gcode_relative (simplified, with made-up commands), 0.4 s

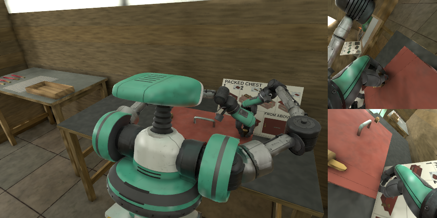R 615 -218 931, 0 -1 -100, 10 99 -1, 5, tips 15 37 124, 23 59 126, 6 56 125, -10 40 66, -22 39 60. L 425 -230 958, 29 -1 -96, 3 100 0, 0, tips 21 -41 125, 18 -59 126, 6 -45 63, -10 -42 56, -22 -41 51. Base. Camera -386 -288 1499, 77 44 -47, 47 -88 -6

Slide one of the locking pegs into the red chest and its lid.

T1 G91 G1 X12.3 Y0.7 Z1.7 A0.0 B0.0 C0.0 S3.4
T1 M100 (index) -0.2 -2.5 -0.6
T2 G91 G1 X-24.4 Y-0.2 Z1.9
T2 M100 (thumb) -6.3 51.3 25.7
T2 M100 (index) -8.5 -43.7 25.2
T2 M100 (middle) 0.0 0.1 8.4
T2 M100 (ring) 0.3 1.1 6.4
T2 M100 (little) 0.2 1.4 7.1
